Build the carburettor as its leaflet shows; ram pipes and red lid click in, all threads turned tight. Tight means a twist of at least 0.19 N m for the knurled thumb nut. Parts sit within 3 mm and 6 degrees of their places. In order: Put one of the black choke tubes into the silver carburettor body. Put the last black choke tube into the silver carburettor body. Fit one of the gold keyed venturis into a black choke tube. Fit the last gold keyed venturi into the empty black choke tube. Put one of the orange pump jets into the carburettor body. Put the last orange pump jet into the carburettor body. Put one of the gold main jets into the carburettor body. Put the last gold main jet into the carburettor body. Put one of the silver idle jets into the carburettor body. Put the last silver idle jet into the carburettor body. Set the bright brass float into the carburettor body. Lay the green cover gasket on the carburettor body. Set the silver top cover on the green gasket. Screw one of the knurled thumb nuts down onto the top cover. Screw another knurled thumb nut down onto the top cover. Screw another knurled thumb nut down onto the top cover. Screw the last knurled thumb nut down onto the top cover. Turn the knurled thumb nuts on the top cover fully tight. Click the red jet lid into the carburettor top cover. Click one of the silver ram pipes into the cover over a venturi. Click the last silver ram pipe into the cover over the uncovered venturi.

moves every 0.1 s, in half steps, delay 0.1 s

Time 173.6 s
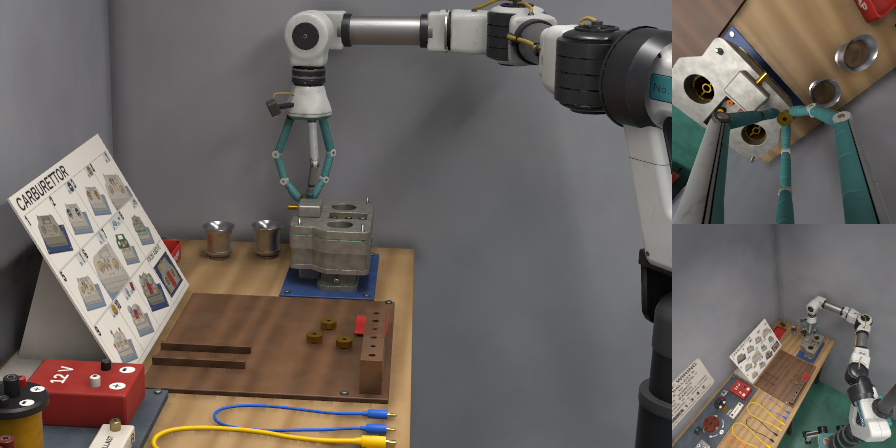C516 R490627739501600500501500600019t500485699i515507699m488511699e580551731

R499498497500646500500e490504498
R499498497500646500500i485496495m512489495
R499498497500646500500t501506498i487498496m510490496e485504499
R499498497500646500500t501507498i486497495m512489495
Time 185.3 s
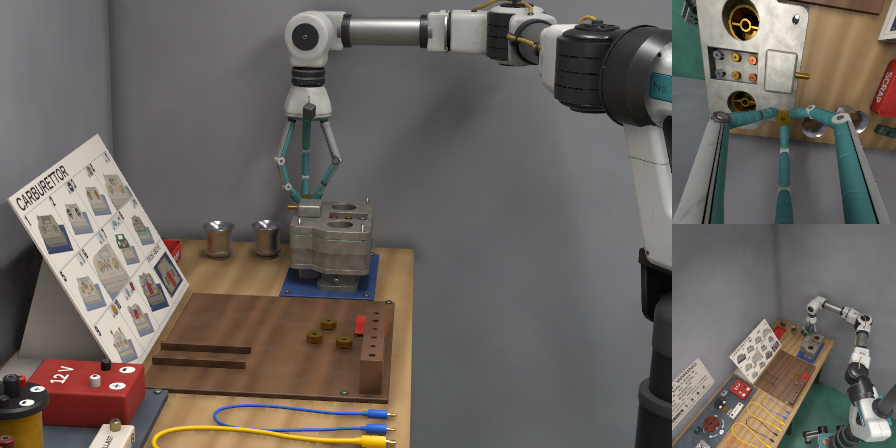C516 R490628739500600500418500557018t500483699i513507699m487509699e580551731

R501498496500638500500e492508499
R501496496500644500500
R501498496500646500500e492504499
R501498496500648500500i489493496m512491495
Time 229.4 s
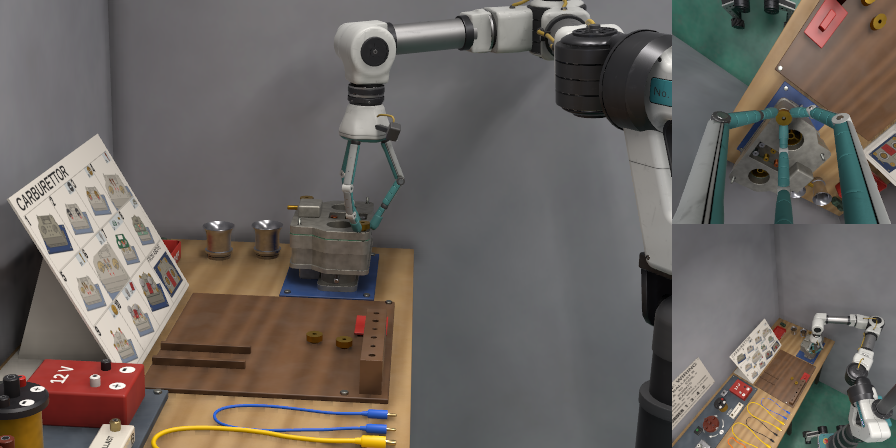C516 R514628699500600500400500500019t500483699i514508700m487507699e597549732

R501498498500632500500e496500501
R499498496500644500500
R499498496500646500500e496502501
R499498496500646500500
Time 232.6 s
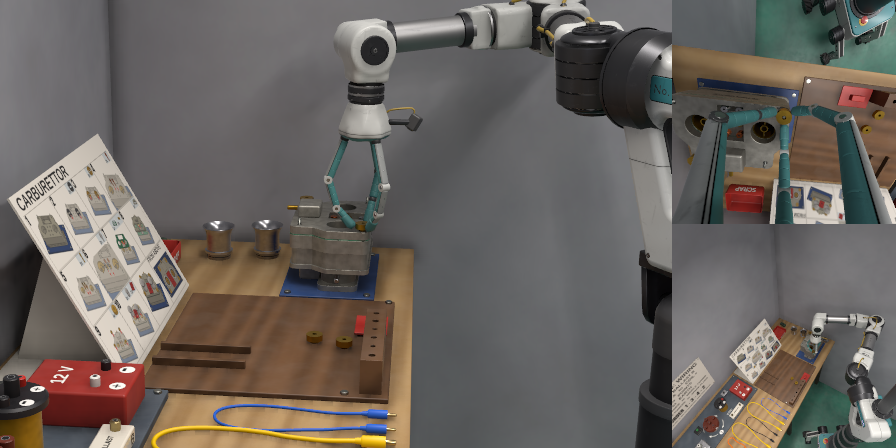C516 R514627699500600500474500404027t500480699i518510700m484510699e597546731

R501498498500354500500t500499500m498500500
R501498498502354501500i500501499m498500500e497510501
R501498498502354501500
R501498496500356500500e502504501
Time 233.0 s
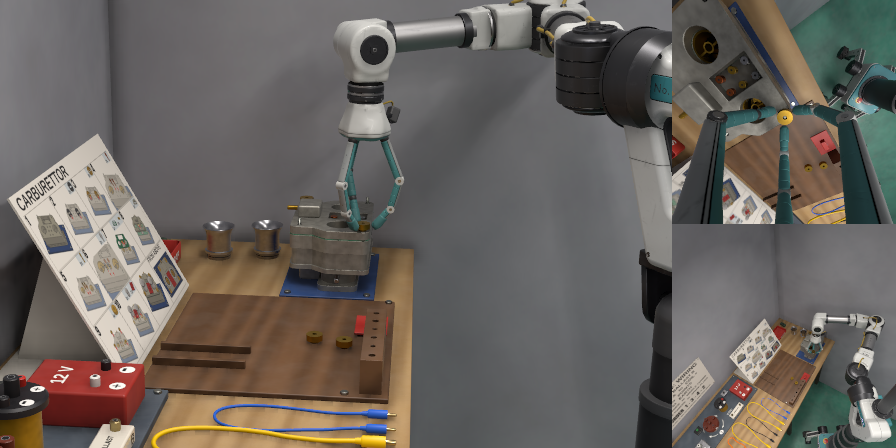C516 R514627699500600500558500418030t500478699i519511700m482511699e596547732

R501498496500356500500e502504501
R501498498500356500500
R501498498500354500500e497506501
R501498498500354500500
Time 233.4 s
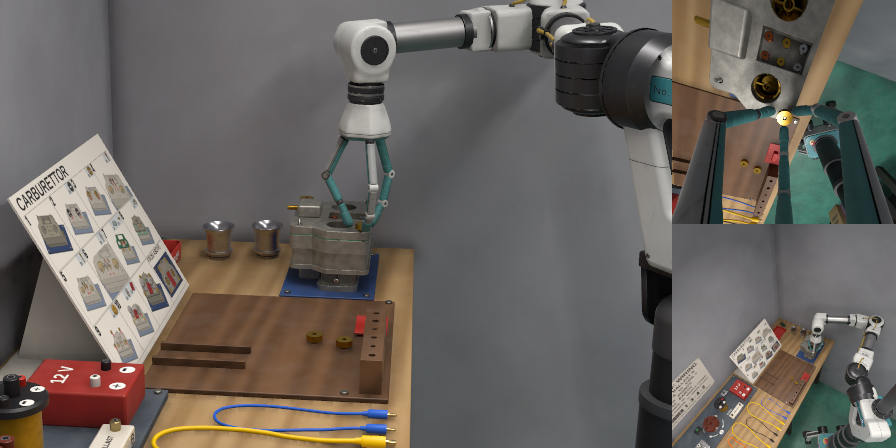C516 R514627699500600500600500492030t500478699i519511699m482511699e596547732

R501498496500354500500e497510501
R501498498500354500500
R501498498500354500500e502506501
R501498498500354500500
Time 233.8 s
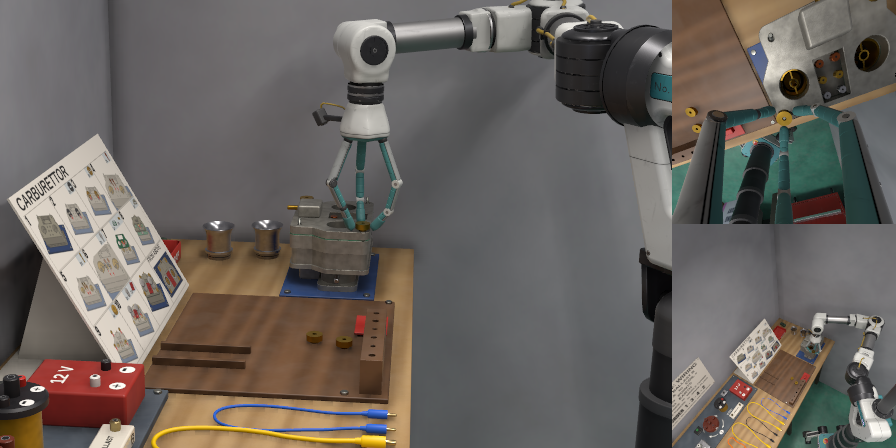C516 R514627699500600500569500572030t500478699i519511699m482511699e596547732

R501498498500356500500e504506501
R501496496500356500500e499508502
R503498499500356500500
R501500498500354500500e497504501
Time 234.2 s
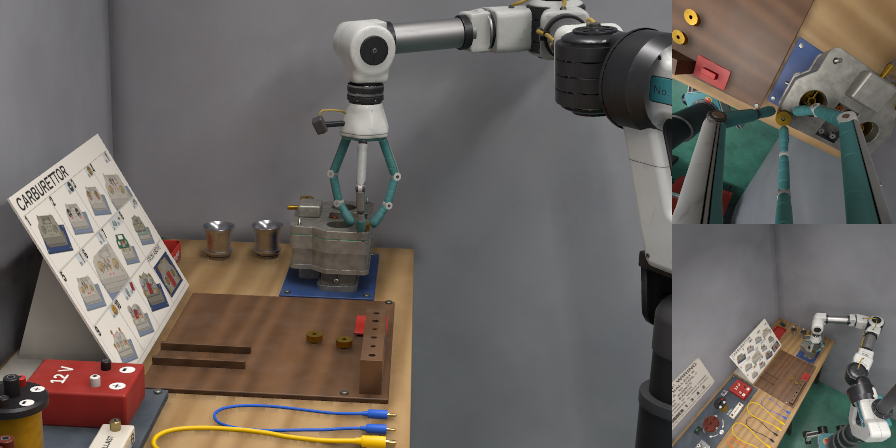C516 R514627699500600500488500599030t500478699i519511699m482511699e596548732

R501500498500354500500
R501498496500354500500t500502500i498499500m502499500e500508500
R501500498500354500500t500504500i497498500m504498500
R501502498500364500500i497498500e502508501
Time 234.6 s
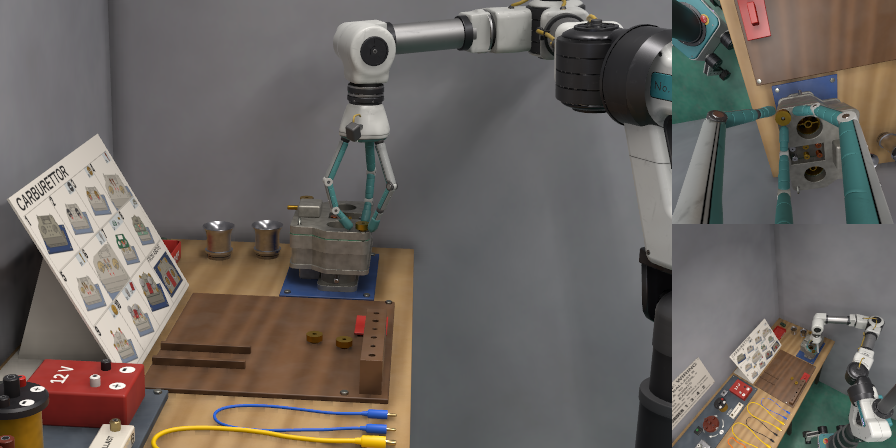C516 R514628699500600500416500554028t500480699i518511699m483510699e597549732

R501500498500404500500t500504500i497498500m504498500
Rt500499500i497498500m504497500
R501498498500484500500t500499500i497498500m500499500
Ri501500500
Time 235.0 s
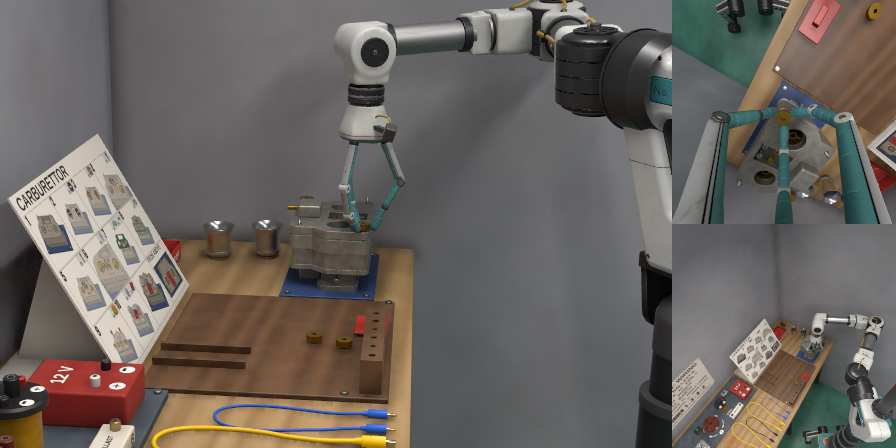C516 R514628699500600500400500504022t500481699i515509699m485508700e597549732

Rt500507498i493496498m509496497
Rt500512496i487493495m515492494
R501498496500508500500t500508498i491495497m511495496
R501498496500550500500t500508498i489494496m512494496e496502501
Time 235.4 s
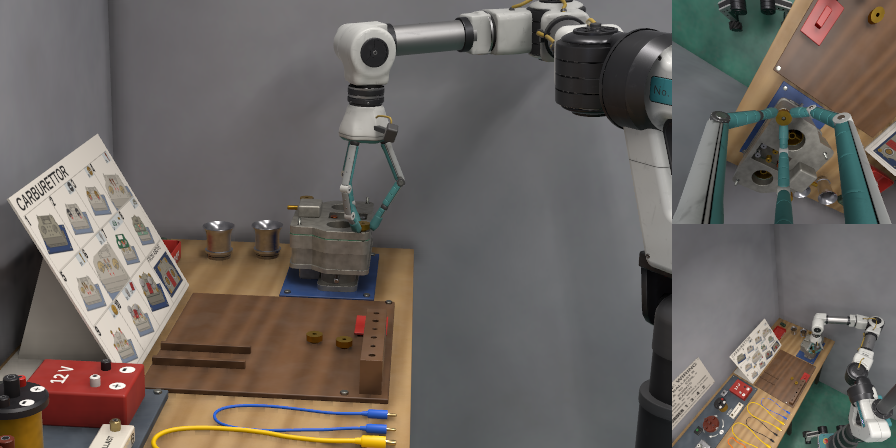C516 R514628699500600500400500504019t500483698i514508699m486507699e597549732

R501496496500596500500t500510497i487492495m514493495
R501496496500630500500t500511497i485492494m516491494e500500500
R501498496500640500500t500510497i486492495m515491495e498502499
R499498496500644500500
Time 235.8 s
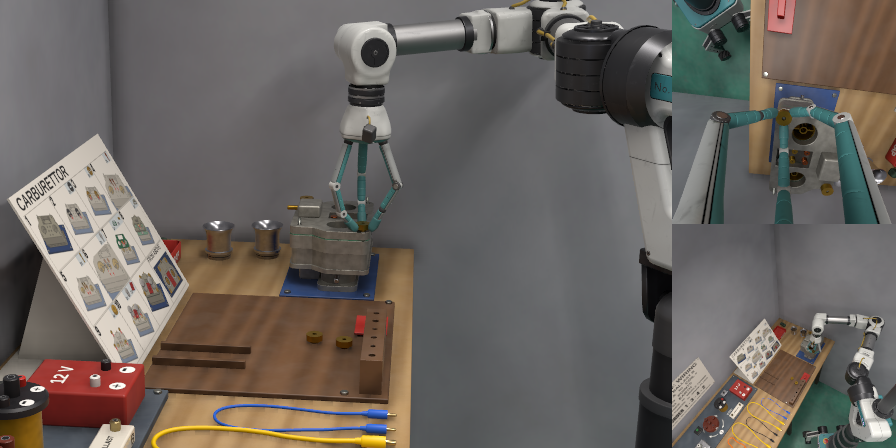C516 R514628699500600500424500565019t500484699i514508699m487507699e597549732

R499496496500644500500t500511496i483491493m517490493e496502501
R499498496500644500500t500513496i482490493m519489492
R499498496500644500500t500515495i479489491m521488491e496504501
R499498497500644500500
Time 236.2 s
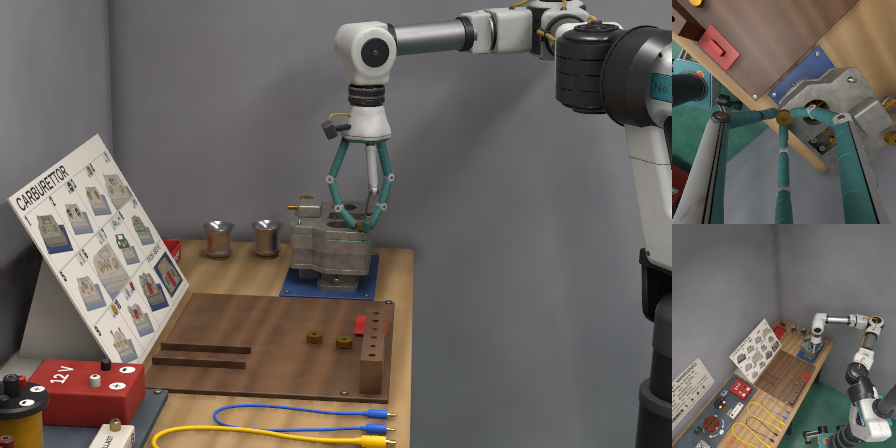C516 R514628699500600500500500600018t500484698i513508699m487507699e597548732

R499496497502644501500e500502500
R499496497502646501500
R499498497500646500500e500502500
R499496497499644502500t500511496i483490493m519491492e498504499
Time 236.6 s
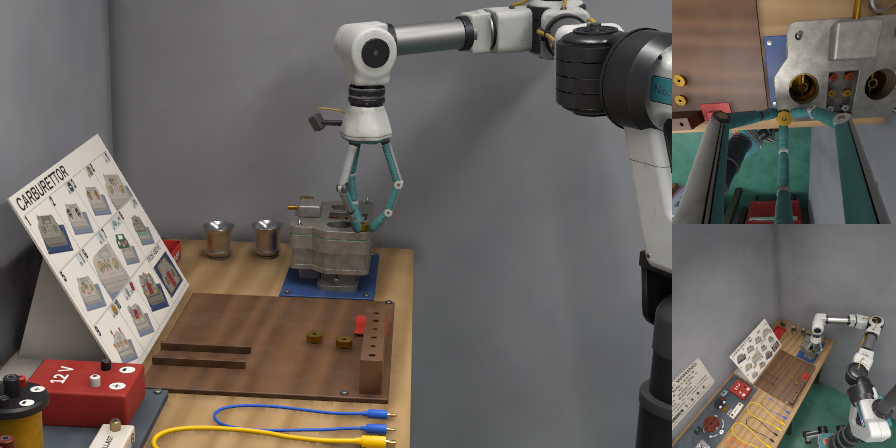C516 R514628698500600500577500563018t500485698i513509699m487507699e597548731

R499498497499644502500t500513496i481488492m521490491
R499498497500644500500i480488492m522489491e496502501
R499496497500646500500i479488491m521488491
R498496499500644500500i479489492e494502500
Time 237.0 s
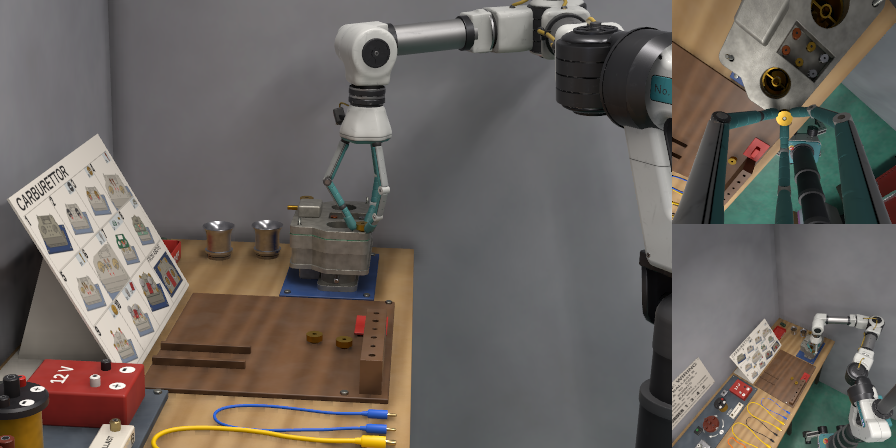C516 R514628698500600500598500481018t500485698i514508699m488508699e597548732

R500498500500642500500t500512496i481491492m518488492
R500498500500632500500t500513495i479490491m520487491e500504500
R501496498500622500500i478490491m519486491
R501496498500614500500t500511497i479492493m516487493e496504501
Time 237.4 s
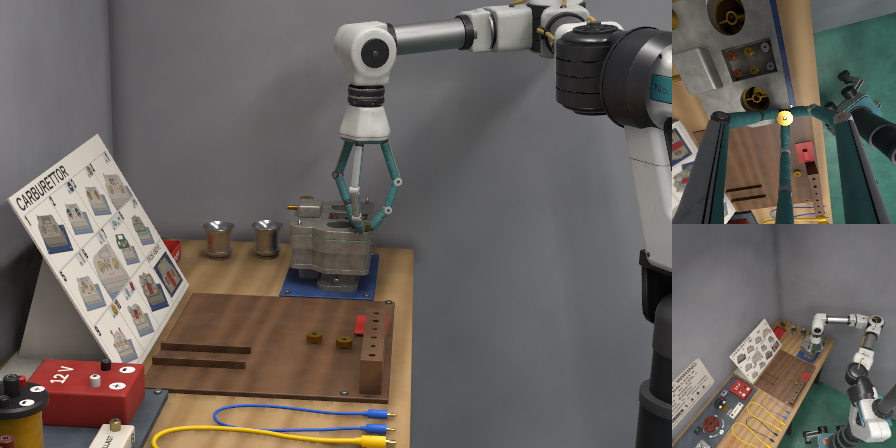C516 R514628698500600500554500416018t500485698i516507699m489509699e597547731

R503496499500612500500t500513496i476492491m517485492
R503496499500612500500i475494491m516485492e496502501
R503498499500604500500i474495491m514484492
R501496498500574500500i473497491m514481492
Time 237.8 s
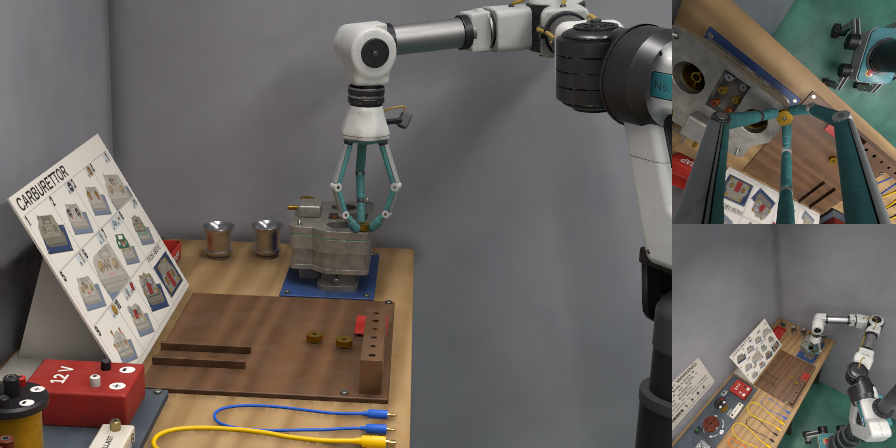C516 R514628699500600500490500400018t500485698i516502698m491512699e596547732

R499496497i474501492m513478492
Rt501513496i473504492m511476492
Ri472505491m511474491
hold
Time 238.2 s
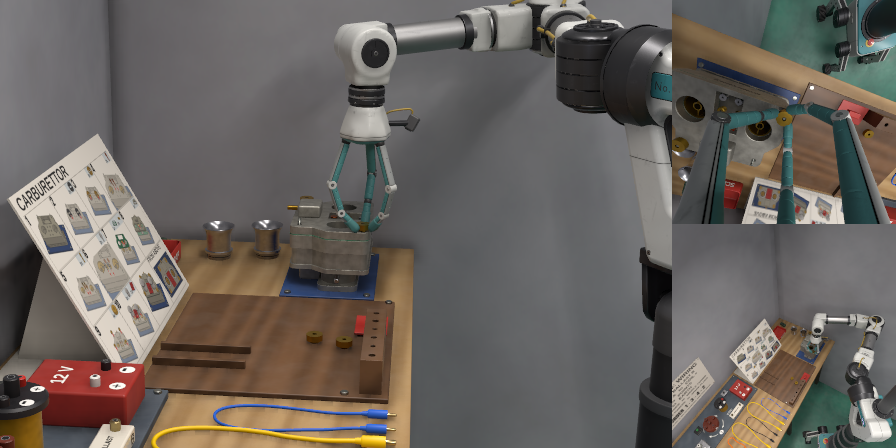C516 R514628699500600500474500403018t500485698i515502698m491512699e597547732

Rt501510497i482497494m512486494
Rt500504499i493501498m503493498
R499494497t500499500i501500500m500501500
Rt500499500i501501500m499500500
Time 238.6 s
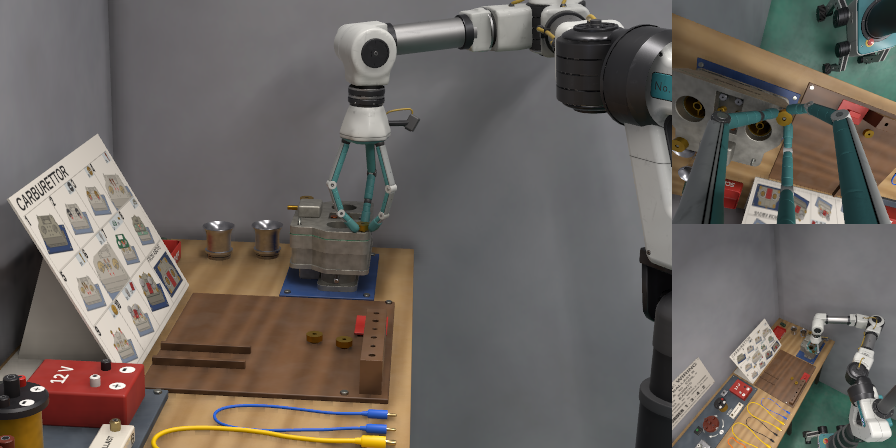C516 R514628699500600500474500403020t500484699i517501699m491513699e596547732

R499492496t500498500i501502500m498501500
R500480494t500498500m497501500
R498466489500496500500t500496500i502503500m496502500
R493466472500488500500e483502500
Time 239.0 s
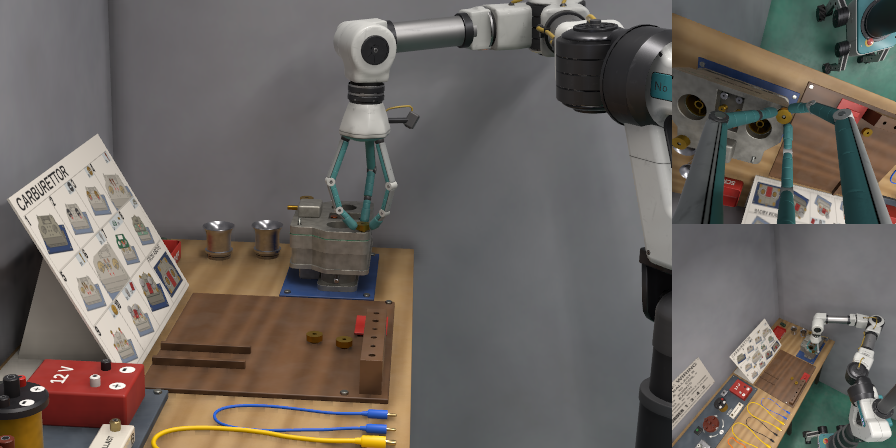C516 R514625698500600500474500403025t500481699i519503699m488515699e596546732

R484476450500478500500i502504500m495500500e461506501
R476496421500464500500i500505500m495498500e434510499
R464512400500454500500i500505500m495497500e410510497
R463532386500448500500t500499501e393510491
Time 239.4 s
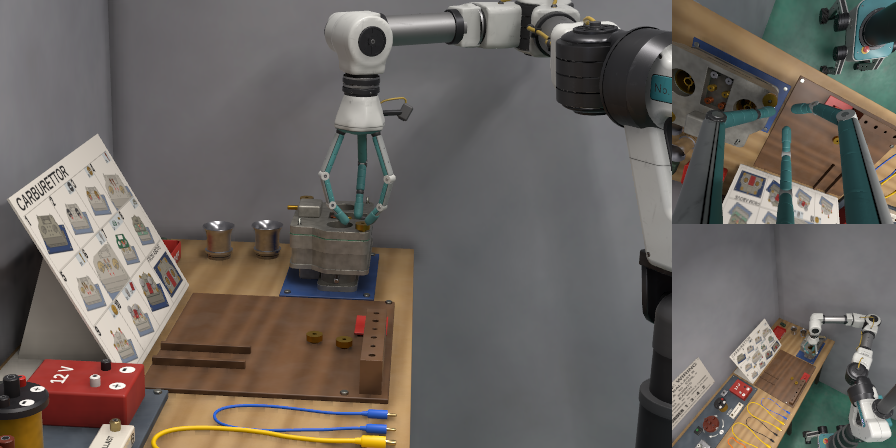C516 R510624687500600500493500400031t500479699i520509699m482513699e587547732

R462546382500448500500i500502501e386512486
R463552380500446500500e384514481
R462554382500446500500m499499500
R464556383500446500500
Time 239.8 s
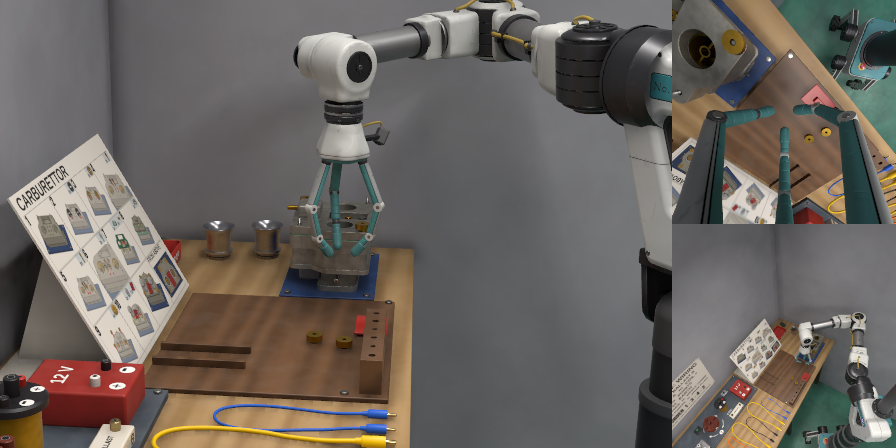C516 R503633666500600500526500403033t500477700i520511700m481512699e565550728

R464556384500448500500
R466552390499450502500
R471548400499456502500
R480544427499468502500
